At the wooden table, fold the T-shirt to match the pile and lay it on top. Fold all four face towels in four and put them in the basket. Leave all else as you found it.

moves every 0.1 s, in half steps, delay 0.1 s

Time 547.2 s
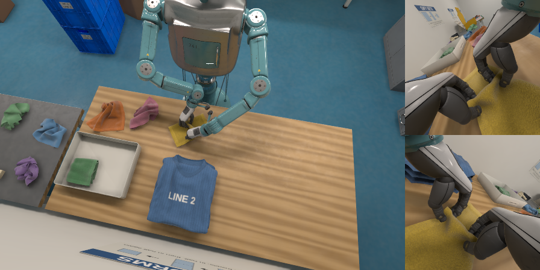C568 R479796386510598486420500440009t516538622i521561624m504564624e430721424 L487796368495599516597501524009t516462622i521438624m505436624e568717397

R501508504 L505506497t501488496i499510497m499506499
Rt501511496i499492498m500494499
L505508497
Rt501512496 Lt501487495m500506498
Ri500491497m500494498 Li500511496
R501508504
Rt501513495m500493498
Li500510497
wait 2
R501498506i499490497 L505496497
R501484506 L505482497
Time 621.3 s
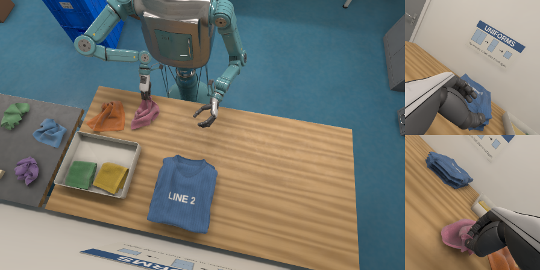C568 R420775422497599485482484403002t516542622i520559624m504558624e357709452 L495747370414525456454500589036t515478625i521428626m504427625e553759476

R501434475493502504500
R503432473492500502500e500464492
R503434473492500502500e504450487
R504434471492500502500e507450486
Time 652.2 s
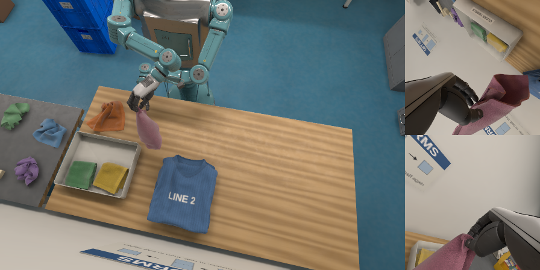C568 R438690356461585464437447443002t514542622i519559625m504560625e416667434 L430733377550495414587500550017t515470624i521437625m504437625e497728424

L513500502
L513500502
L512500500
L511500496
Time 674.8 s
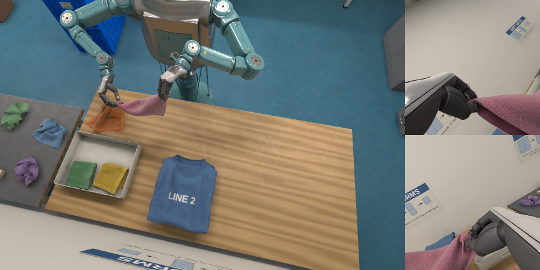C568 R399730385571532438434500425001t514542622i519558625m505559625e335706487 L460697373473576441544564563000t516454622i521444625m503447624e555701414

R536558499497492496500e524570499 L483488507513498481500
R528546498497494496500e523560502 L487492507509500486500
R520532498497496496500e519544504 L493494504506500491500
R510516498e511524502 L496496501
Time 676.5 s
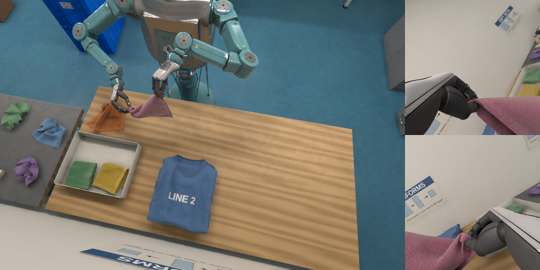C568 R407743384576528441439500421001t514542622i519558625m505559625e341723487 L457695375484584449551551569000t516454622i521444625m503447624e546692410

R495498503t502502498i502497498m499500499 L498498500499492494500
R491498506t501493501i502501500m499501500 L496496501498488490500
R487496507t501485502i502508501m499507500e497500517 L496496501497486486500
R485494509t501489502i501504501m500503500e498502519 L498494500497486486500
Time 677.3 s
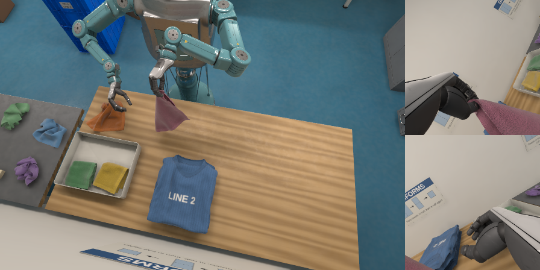C568 R404742387576528441439500421028t515525624i521568625m504568625e340722492 L457694375504584446547546575000t516454622i521444625m503447624e536686408

R505498513498504498500e505514513 L494496501501486485500
R507498515498506498500e507516513 L494496499501488485500
R509498516500506498500e507518513 L492498500501488485500
R512498518500506498500e509520515 L492498502501488485500
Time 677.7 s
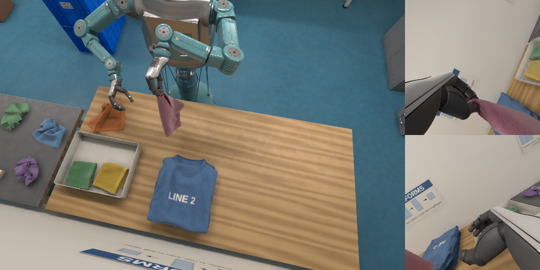C568 R404741390574527438436500423043t515518624i521576626m504576625e340725495 L456693375518583448544541580000t516454622i521444625m503447624e528681407

R512498520498506498500e509520516 L490498502501486485500e464470505
R514498522498506498500e511520516 L490498502499486486500e467460507
R516498521e511522514 L492498502500488488500e471464508
R516498517500504498500e513522512 L494498501502490489500e475472507
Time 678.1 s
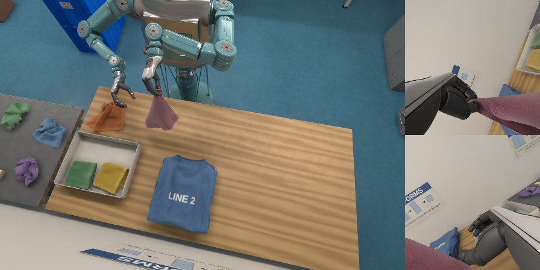C568 R407741394571526435433500426044t515518624i521576626m504576625e342729498 L455693375531581450540536584000t516454622i521444625m503447624e521675408

R513498514 L496498499500492492500
R508500509498502500500 L496500499501496494500e487482505
R505500505
R502500502
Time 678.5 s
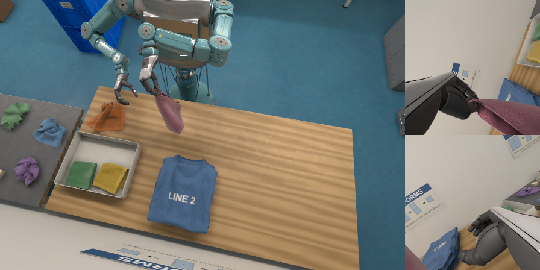C568 R409740397570525433431500427044t515518624i521576626m504576625e344732500 L454692376539579453537533587000t516454622i521444625m503447624e516671409

hold
hold
hold
hold
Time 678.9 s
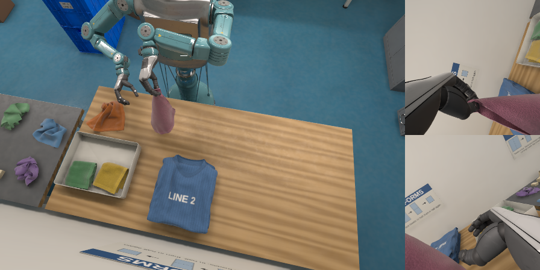C568 R410740397570525433431500428044t515518624i521576626m504576625e344733500 L454692376539579453538533587000t516454622i521444625m503447624e516670409

hold
hold
hold
hold
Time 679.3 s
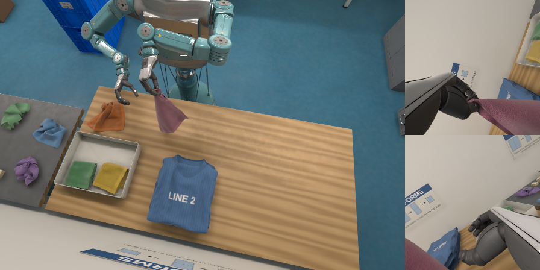C568 R410740397570525433431500427044t515518624i521576626m504576625e344733500 L454692376539579453538533587000t516454622i521444625m503447624e516670409

hold
hold
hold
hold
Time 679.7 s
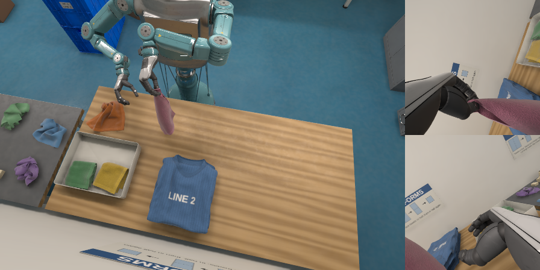C568 R410740397570525433431500427044t515518624i521576626m504576625e344733500 L454692376539579453538533587000t516454622i521444625m503447624e516670409

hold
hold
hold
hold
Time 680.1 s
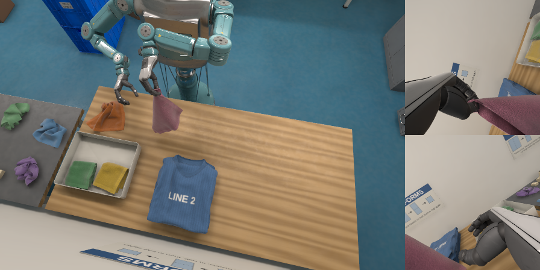C568 R410740397570525433431500427044t515518624i521576626m504576625e344733500 L454692376539579453538533587000t516454622i521444625m503447624e516670409

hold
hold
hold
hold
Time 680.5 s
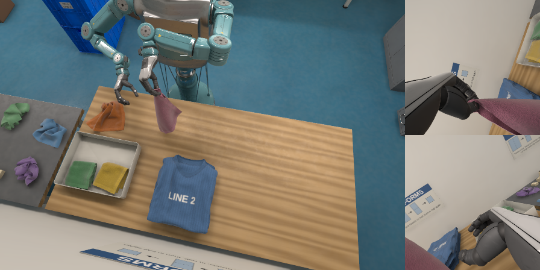C568 R410740397570525433431500427044t515518624i521576626m504576625e344733500 L454692376539579453538533587000t516454622i521444625m503447624e516670409

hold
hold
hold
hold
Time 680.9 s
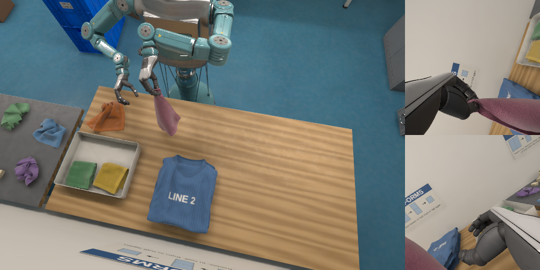C568 R410740397570525433431500427044t515518624i521576626m504576625e344733500 L454692376539579453538533587000t516454622i521444625m503447624e516670409

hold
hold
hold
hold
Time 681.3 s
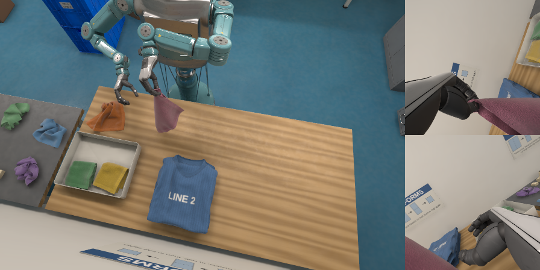C568 R410740397570525433431500427044t515518624i521576626m504576625e344733500 L454692376539579453538533587000t516454622i521444625m503447624e516670409

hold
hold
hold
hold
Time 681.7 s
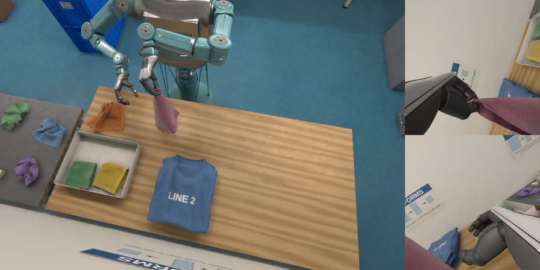C568 R410740397570525433431500427044t515518624i521576626m504576625e344733500 L454692376539579453538533587000t516454622i521444625m503447624e516670409

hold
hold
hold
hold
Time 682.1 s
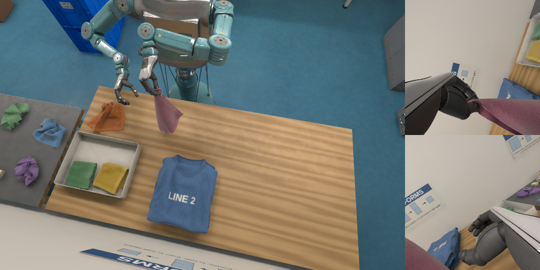C568 R410740397570525433431500427044t515518624i521576626m504576625e344733500 L454692376539579453538533587000t516454622i521444625m503447624e516670409

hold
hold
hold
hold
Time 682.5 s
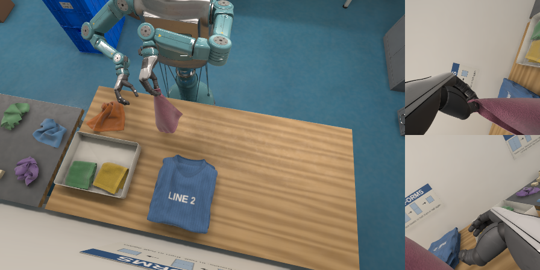C568 R410740397570525433431500427044t515518624i521576626m504576625e344733500 L454692376539579453538533587000t516454622i521444625m503447624e516670409

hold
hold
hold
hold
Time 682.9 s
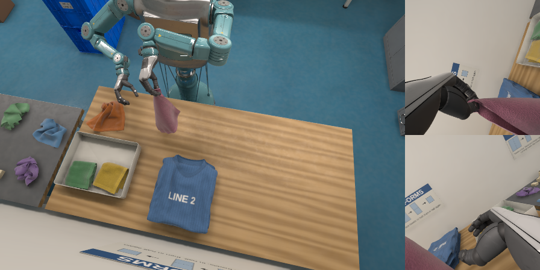C568 R410740397570525433431500427044t515518624i521576626m504576625e344733500 L454692376539579453538533587000t516454622i521444625m503447624e516670409

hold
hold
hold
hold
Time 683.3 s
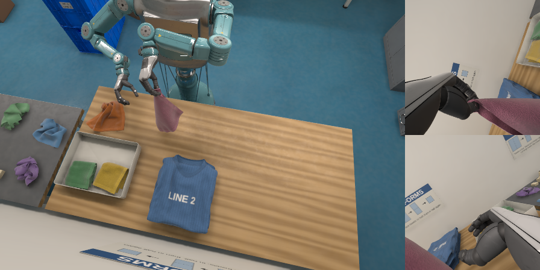C568 R410740397570525433431500427044t515518624i521576626m504576625e344733500 L454692376539579453538533587000t516454622i521444625m503447624e516670409

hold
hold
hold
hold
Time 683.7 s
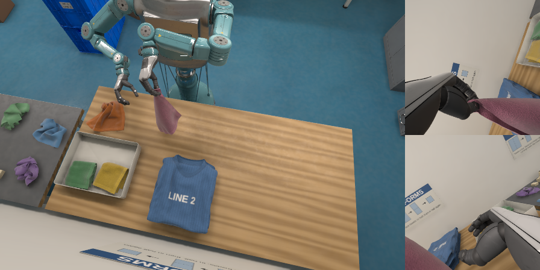C568 R410740397570525433431500427044t515518624i521576626m504576625e344733500 L454692376539579453538533587000t516454622i521444625m503447624e516670409

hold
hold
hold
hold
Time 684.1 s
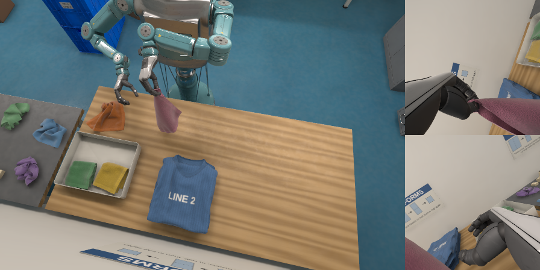C568 R410740397570525433431500427044t515518624i521576626m504576625e344733500 L454692376539579453538533587000t516454622i521444625m503447624e516670409

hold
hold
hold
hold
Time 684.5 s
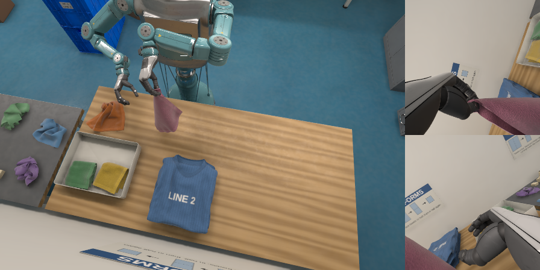C568 R410740397570525433431500427044t515518624i521576626m504576625e344733500 L454692376539579453538533587000t516454622i521444625m503447624e516670409

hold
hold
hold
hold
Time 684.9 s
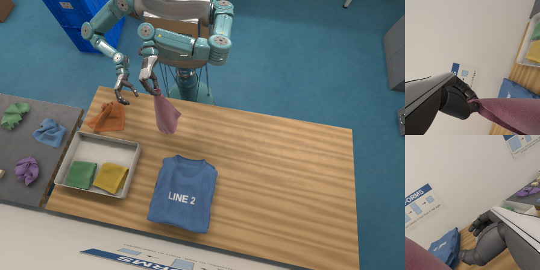C568 R410740397570525433431500427044t515518624i521576626m504576625e344733500 L454692376539579453538533587000t516454622i521444625m503447624e516670409

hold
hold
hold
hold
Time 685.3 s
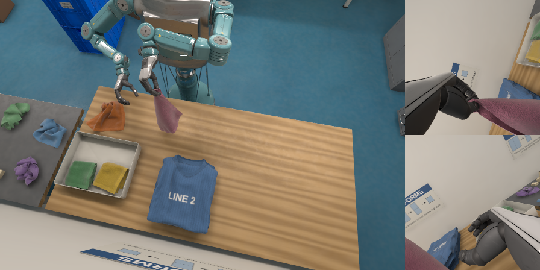C568 R410740397570525433431500427044t515518624i521576626m504576625e344733500 L454692376539579453538533587000t516454622i521444625m503447624e516670409

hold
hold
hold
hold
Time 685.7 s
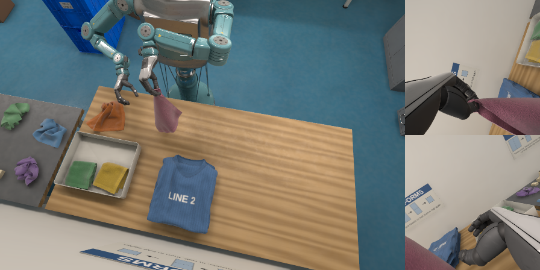C568 R410740397570525433431500427044t515518624i521576626m504576625e344733500 L454692376539579453538533587000t516454622i521444625m503447624e516670409

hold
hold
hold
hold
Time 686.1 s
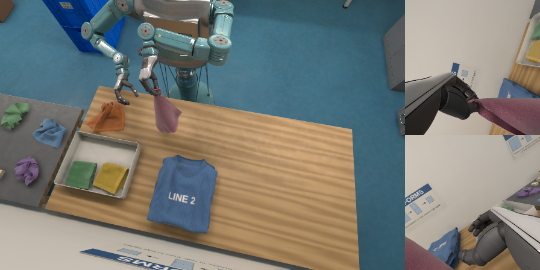C568 R410740397570525433431500427044t515518624i521576626m504576625e344733500 L454692376539579453538533587000t516454622i521444625m503447624e516670409

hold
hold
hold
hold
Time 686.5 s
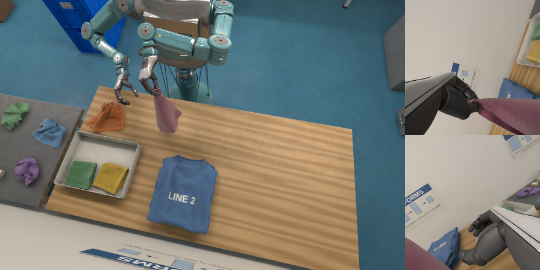C568 R410740397570525433431500427044t515518624i521576626m504576625e344733500 L454692376539579453538533587000t516454622i521444625m503447624e516670409

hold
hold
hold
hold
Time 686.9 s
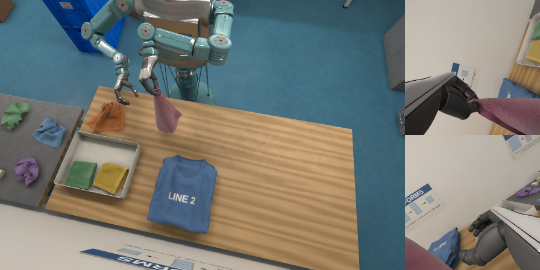C568 R410740397570525433431500427044t515518624i521576626m504576625e344733500 L454692376539579453538533587000t516454622i521444625m503447624e516670409

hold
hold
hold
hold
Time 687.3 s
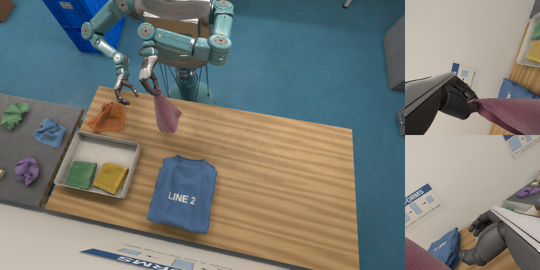C568 R410740397570525433431500427044t515518624i521576626m504576625e344733500 L454692376539579453538533587000t516454622i521444625m503447624e516670409

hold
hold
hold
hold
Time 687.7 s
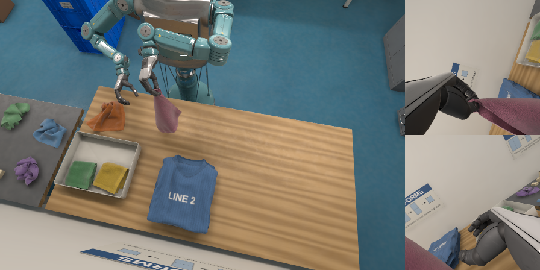C568 R410740397570525433431500427044t515518624i521576626m504576625e344733500 L454692376539579453538533587000t516454622i521444625m503447624e516670409

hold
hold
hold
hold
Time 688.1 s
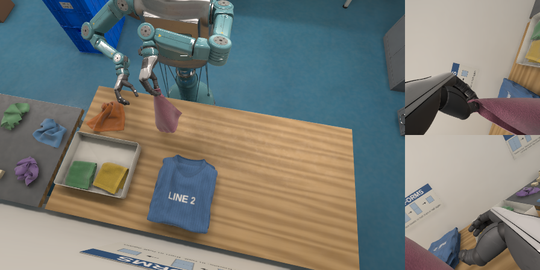C568 R410740397570525433431500427044t515518624i521576626m504576625e344733500 L454692376539579453538533587000t516454622i521444625m503447624e516670409

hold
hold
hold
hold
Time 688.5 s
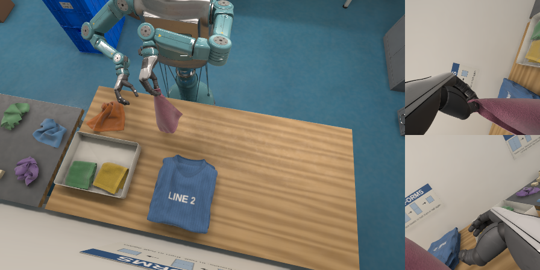C568 R410740397570525433431500427044t515518624i521576626m504576625e344733500 L454692376539579453538533587000t516454622i521444625m503447624e516670409

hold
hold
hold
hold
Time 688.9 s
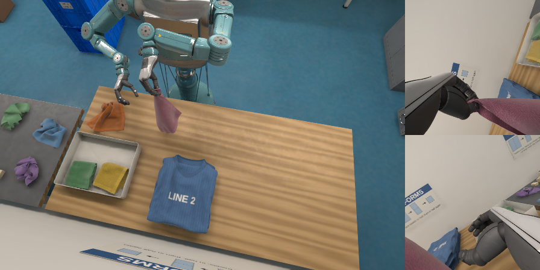C568 R410740397570525433431500427044t515518624i521576626m504576625e344733500 L454692376539579453538533587000t516454622i521444625m503447624e516670409

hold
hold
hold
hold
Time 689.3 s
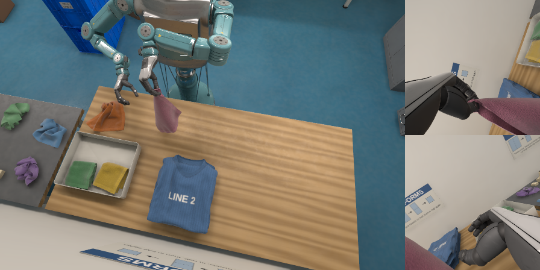C568 R410740397570525433431500427044t515518624i521576626m504576625e344733500 L454692376539579453538533587000t516454622i521444625m503447624e516670409

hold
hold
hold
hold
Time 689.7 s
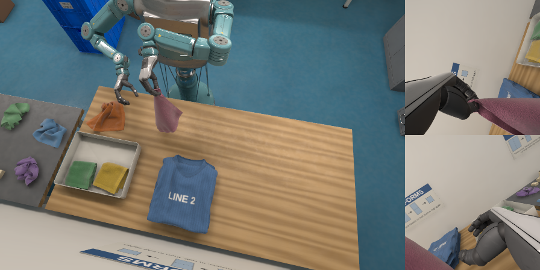C568 R410740397570525433431500427044t515518624i521576626m504576625e344733500 L454692376539579453538533587000t516454622i521444625m503447624e516670409

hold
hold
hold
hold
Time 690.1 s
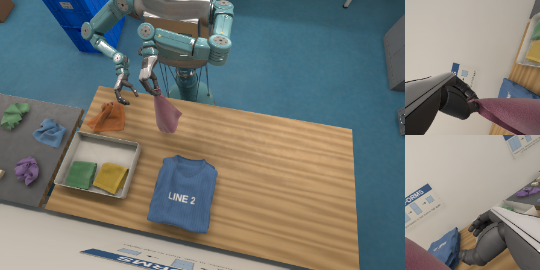C568 R410740397570525433431500427044t515518624i521576626m504576625e344733500 L454692376539579453538533587000t516454622i521444625m503447624e516670409

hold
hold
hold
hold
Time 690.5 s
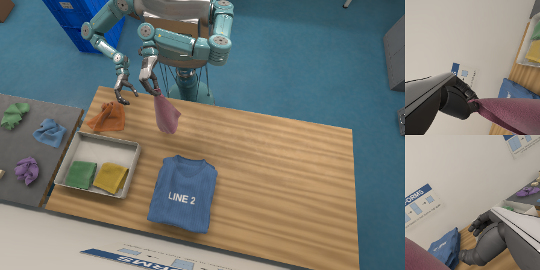C568 R410740397570525433431500427044t515518624i521576626m504576625e344733500 L454692376539579453538533587000t516454622i521444625m503447624e516670409

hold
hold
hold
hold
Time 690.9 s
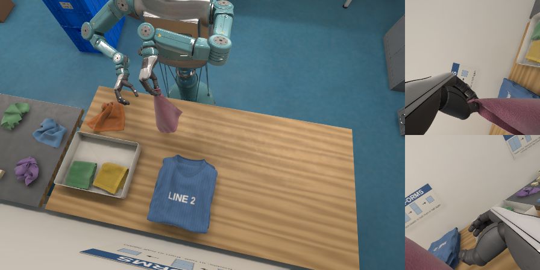C568 R410740397570525433431500427044t515518624i521576626m504576625e344733500 L454692376539579453538533587000t516454622i521444625m503447624e516670409

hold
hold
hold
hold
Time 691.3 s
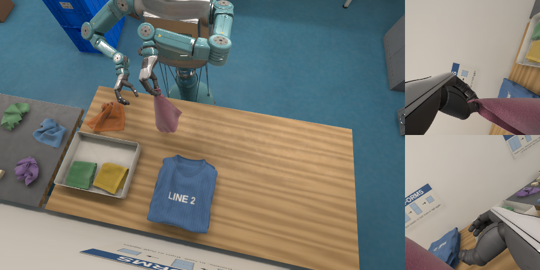C568 R410740397570525433431500427044t515518624i521576626m504576625e344733500 L454692376539579453538533587000t516454622i521444625m503447624e516670409

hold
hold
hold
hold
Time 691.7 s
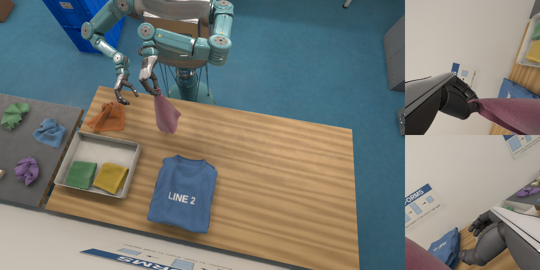C568 R410740397570525433431500427044t515518624i521576626m504576625e344733500 L454692376539579453538533587000t516454622i521444625m503447624e516670409

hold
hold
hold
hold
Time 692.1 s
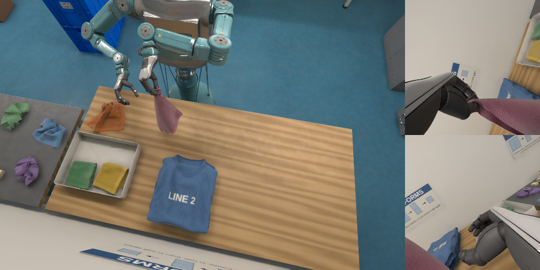C568 R410740397570525433431500427044t515518624i521576626m504576625e344733500 L454692376539579453538533587000t516454622i521444625m503447624e516670409

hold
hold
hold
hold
